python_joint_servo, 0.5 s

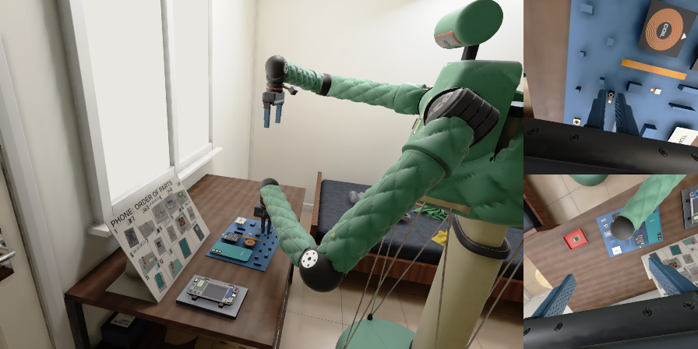R joints 93 22 -82 106 -86 98 -95, 681 81 504, 0 0 -100, 0 100 0, 110. L joints 32 34 -56 105 44 -95 -30, 654 129 28, 0 0 -100, 99 10 0, 15. Torso joints 827. Camera 262 1160 720, 36 -86 -36, -91 -41 6
right.servo_j([1.617, 0.379, -1.428, 1.849, -1.493, 1.713, -1.664])
right.gripper.move(0.110)
left.servo_j([0.550, 0.589, -0.980, 1.825, 0.766, -1.651, -0.526])
left.gripper.move(0.015)
torso.move(0.827)

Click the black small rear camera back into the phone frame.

left.servo_j([0.546, 0.587, -0.985, 1.812, 0.762, -1.636, -0.539])
